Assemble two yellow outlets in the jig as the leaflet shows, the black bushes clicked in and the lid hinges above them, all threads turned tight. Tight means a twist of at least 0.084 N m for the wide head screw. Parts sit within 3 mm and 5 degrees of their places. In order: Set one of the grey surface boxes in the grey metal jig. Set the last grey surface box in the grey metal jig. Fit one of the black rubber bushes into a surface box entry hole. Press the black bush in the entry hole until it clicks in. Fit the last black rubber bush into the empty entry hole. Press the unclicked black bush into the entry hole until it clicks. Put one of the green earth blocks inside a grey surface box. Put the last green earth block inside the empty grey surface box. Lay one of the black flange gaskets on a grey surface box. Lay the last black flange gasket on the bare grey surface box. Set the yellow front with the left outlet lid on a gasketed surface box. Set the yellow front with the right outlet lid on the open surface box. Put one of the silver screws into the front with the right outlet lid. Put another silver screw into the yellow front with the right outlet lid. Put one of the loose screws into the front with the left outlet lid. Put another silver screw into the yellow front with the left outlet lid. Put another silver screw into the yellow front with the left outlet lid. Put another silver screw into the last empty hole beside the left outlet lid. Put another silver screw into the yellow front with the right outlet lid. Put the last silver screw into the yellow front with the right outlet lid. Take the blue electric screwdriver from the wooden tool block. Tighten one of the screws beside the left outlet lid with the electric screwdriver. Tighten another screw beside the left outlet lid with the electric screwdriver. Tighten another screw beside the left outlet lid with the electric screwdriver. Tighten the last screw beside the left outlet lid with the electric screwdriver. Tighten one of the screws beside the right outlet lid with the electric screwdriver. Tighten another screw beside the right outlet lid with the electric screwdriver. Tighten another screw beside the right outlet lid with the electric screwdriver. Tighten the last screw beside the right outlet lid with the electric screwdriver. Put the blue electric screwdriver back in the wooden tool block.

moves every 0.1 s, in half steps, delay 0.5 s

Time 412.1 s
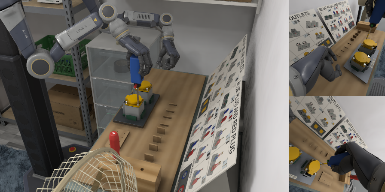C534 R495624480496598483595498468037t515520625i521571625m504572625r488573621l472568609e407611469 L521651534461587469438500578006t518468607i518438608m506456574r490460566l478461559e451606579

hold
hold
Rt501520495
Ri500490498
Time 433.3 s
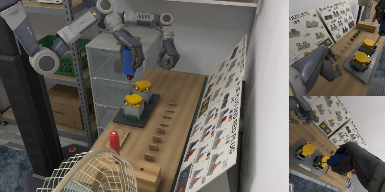C534 R487624496492597478595501468037t515520624i520571625m504573625r487574621l472567609e410610472 L521651534461587469438500578006t518468607i518438608m506456574r490460566l478461559e451606579

hold
hold
hold
R495512497
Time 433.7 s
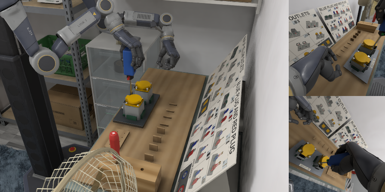C534 R487625496492597479595501468037t515520624i520571625m503573625r487574621l472567609e409610472 L521651534461587469438500578006t518468607i518438608m506456574r490460566l478461559e451606579

hold
R495514497
R495512497500500500500
hold
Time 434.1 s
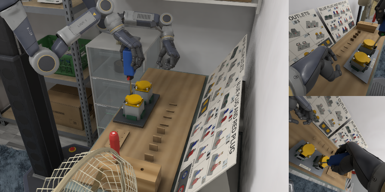C534 R487625496492597479595501468037t515520624i520571625m503573625r487574621l472567609e409610472 L521651534461587469438500578006t518468607i518438608m506456574r490460566l478461559e451606579

hold
hold
hold
hold
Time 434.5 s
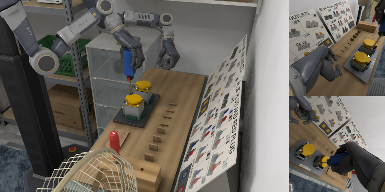C534 R487625496492597479595500468037t514520624i520571625m503573625r487574621l472567609e409610472 L521651534461587469438500578006t518468607i518438608m506456574r490460566l478461559e451606579

R497512497t505523495i500494499
Rt507523495i500496499m500496499
Rt516523496i500501500r501496499l500501500
Rt517522497i500502501m499496500l499501500
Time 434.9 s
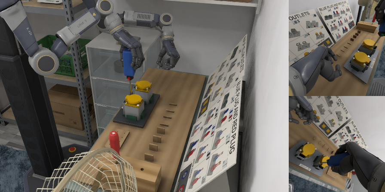C534 R487625496492597478595501469037t512519625i520570625m504572625r487575621l472568609e409610472 L521651534461587469438500578006t518468607i518438608m506456574r490460566l478461559e451606579

Rt518523497r500496499
Rt519525495i500498500m499495500
R497506497r499496499l500499500
R497504497501502502500t518523496i500498499
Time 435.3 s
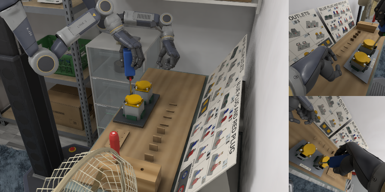C534 R487625496493597478595500470039t505516624i521567624m505573624r487576621l472568609e409610472 L521651534461587469438500578006t518468607i518438608m506456574r490460566l478461559e451606579

R495500497500490500500t517521496l501499500
R495498497500478500500
R493496498500472500500t516523495i499496499
R494496500501470497500t515529493i499492498m498491498
R494496500501468497500t512532491i499488497m499490497r501496499
R494496500499470498500i499486497m499489497r501496499
